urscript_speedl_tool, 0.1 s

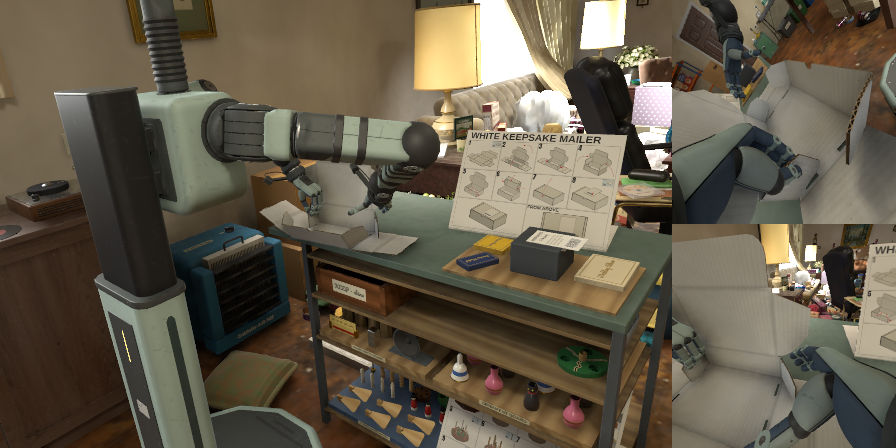R 40 457 1327, -60 66 45, 67 11 73, 81, tips 13 -23 96, 18 102 96, 4 102 97, -11 103 95. L -119 510 1497, 4 100 6, -81 -1 58, 0, tips 15 -31 104, 19 -42 103, 5 -40 105, -10 -38 102. Base. Camera 1283, -3 35 94, 100 9 0

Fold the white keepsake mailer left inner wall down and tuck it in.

speedl(in_tool([-0.021, 0.009, -0.006, 0.06, 0.38, 0.16]), a=5) # right
rq_move(0) # right
set_thumb([0.000, 0.000, 0.000]) # right
set_index([0.000, 0.000, 0.000]) # right
set_middle([0.000, 0.000, 0.000]) # right
set_ring([0.000, 0.000, 0.000]) # right
speedl(in_tool([0.000, 0.000, 0.000, 0.00, 0.00, 0.00]), a=5) # left
rq_move(255) # left
set_thumb([0.000, 0.000, 0.000]) # left
set_index([0.000, 0.000, 0.000]) # left
set_middle([0.000, 0.000, 0.000]) # left
set_ring([0.000, 0.000, 0.000]) # left
set_base([0.000, 0.000, 0.00])
